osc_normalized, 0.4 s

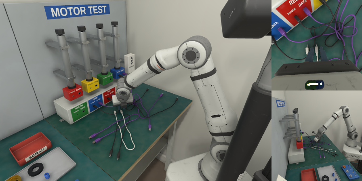R 533 323 41, 48 -1 -88, -3 -100 0, 20. Base. Camera -269 484 616, 83 -26 -49, -30 -95 0

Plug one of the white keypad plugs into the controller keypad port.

[0.004, 0.003, -0.122, -0.002, 0.021, -0.017, 0.64, 0.000, 0.000, 0.000]
